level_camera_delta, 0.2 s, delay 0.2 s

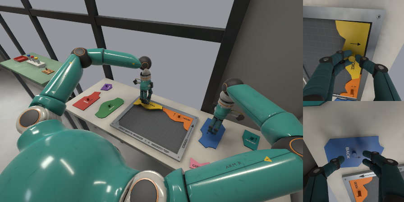R 303 543 422, -1 100 -3, -63 -3 -77, 44, tips 0 -31 145, 12 30 146, -12 30 147. L -35 549 630, 2 99 -13, 49 10 87, 4, tips 0 11 145, 12 -12 146, -12 -9 146. Base. Camera 597, -1 66 75, 100 2 0

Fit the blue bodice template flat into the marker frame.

R498513501500500500471t500515500i500484500m500483499 L501503500501499499496t500494498i500507498m500501500
